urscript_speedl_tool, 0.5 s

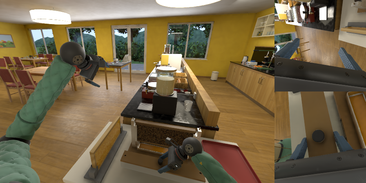R 132 621 481, -63 76 16, 26 1 97, 72. L -190 163 649, 28 60 75, -39 78 -48, 110. Camera 1488, 0 37 93, 100 0 0

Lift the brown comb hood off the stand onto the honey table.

speedl(in_tool([-0.057, 0.001, 0.069, 0.00, 0.00, 0.00]), a=5) # right
rq_move(112) # right
speedl(in_tool([0.006, 0.047, 0.026, -0.24, -0.03, -0.43]), a=5) # left
rq_move(0) # left
